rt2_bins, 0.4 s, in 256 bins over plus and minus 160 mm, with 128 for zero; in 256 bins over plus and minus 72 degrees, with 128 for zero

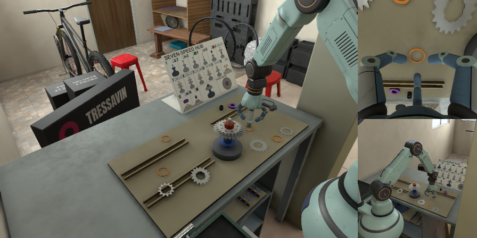R 461 -173 867, 0 0 -100, 47 88 1, 48, tips 0 -32 133, 27 16 132, -28 16 132. Base. Camera -4 570 1490, 65 -50 -58, -63 -77 -4

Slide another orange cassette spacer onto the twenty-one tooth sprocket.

0 128 127 118 128 128 128 169 128 128 128 128 128 128 128 128 128 128 128 128
